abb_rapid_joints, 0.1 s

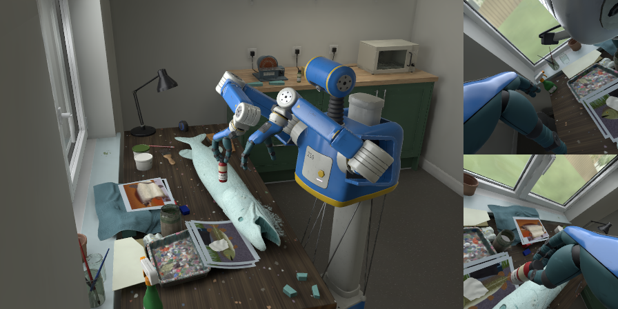R joints 117 49 -86 103 99 -115 141, 503 -99 383, 0 -1 -100, 34 -94 1, 17, tips 15 30 124, 22 62 125, 4 62 125. L joints 102 68 -55 118 89 -98 73, 483 118 456, 0 0 -100, -100 0 0, 96, tips 15 12 123, 21 -106 124, 4 -106 125. Torso joints 570. Base. Camera 1212 1200 1072, -45 -79 -41, -87 50 0
T_ROB_R: MoveAbsJ [117.5,49.3,-86.0,103.4,99.4,-115.4,141.3], vmax, fine, tool0;
T_ROB_R: g_MoveTo 16.7;
T_ROB_R: Set_thumb [15.3,30.1,124.3];
T_ROB_R: Set_index [21.8,62.1,125.3];
T_ROB_R: Set_middle [4.0,61.6,124.6];
T_ROB_L: MoveAbsJ [102.3,67.9,-54.5,117.7,88.7,-98.3,72.7], vmax, fine, tool0;
T_ROB_L: g_MoveTo 96.0;
T_ROB_L: Set_thumb [15.2,12.0,123.1];
T_ROB_L: Set_index [21.2,-105.6,124.2];
T_ROB_L: Set_middle [4.1,-106.2,125.3];
Set_torso [570.3];
Set_base [0.0,0.0,0.0];

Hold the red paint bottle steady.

T_ROB_R: MoveAbsJ [117.5,49.8,-85.9,103.9,99.5,-115.3,141.4], vmax, fine, tool0;
T_ROB_R: g_MoveTo 2.0;
T_ROB_R: Set_thumb [16.9,45.6,119.5];
T_ROB_R: Set_index [20.2,51.2,121.4];
T_ROB_R: Set_middle [4.3,55.8,122.1];
T_ROB_L: MoveAbsJ [102.7,67.5,-54.6,117.7,88.6,-98.6,73.1], vmax, fine, tool0;
Set_base [4.2,5.7,0.3];
